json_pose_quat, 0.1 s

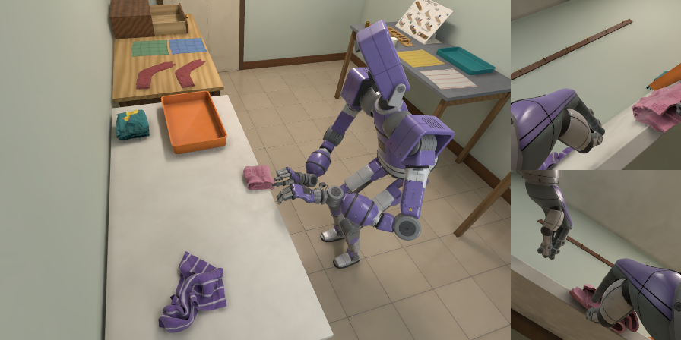R 529 -42 -18, 98 10 -14, 14 2 99, 4, tips 15 33 125, 15 60 126, 6 43 74, -10 40 66. L 558 97 42, 75 -22 -62, -59 18 -79, 0, tips 14 -43 123, 22 -51 126, 4 -50 125, -13 -51 122. Base. Camera 940 838 1034, -23 -66 -71, -96 28 5
{"right": {"position": [0.529, -0.042, -0.018], "rotation": [0.440, 0.505, 0.561, 0.485], "gripper": 0.004, "thumb": [0.015, 0.033, 0.125], "index": [0.015, 0.060, 0.126], "middle": [0.006, 0.043, 0.074], "ring": [-0.010, 0.040, 0.066]}, "left": {"position": [0.558, 0.097, 0.042], "rotation": [0.262, -0.539, 0.721, -0.349], "gripper": 0.000, "thumb": [0.014, -0.043, 0.123], "index": [0.022, -0.051, 0.126], "middle": [0.004, -0.050, 0.125], "ring": [-0.013, -0.051, 0.122]}, "base": [0.000, 0.000, 0.000]}

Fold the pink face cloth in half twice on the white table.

{"right": {"position": [0.529, -0.043, -0.017], "gripper": 0.010, "thumb": [0.015, 0.029, 0.125], "index": [0.015, 0.065, 0.126]}, "left": {"thumb": [0.014, -0.044, 0.123], "index": [0.022, -0.049, 0.125], "middle": [0.004, -0.049, 0.125]}}
